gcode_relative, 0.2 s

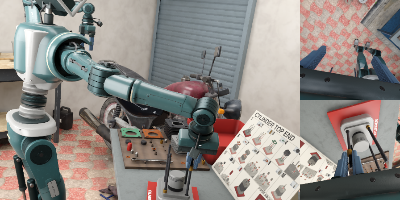R 252 -712 170, 24 32 -92, -80 59 0, 11. L 356 348 372, 0 0 -100, 0 -100 0, 110. Base. Camera -396 -1345 592, 57 78 -26, 82 -56 12

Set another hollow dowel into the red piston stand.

T1 G91 G1 X0.0 Y0.6 Z-32.4 A0.0 B0.0 C0.0 S0.0
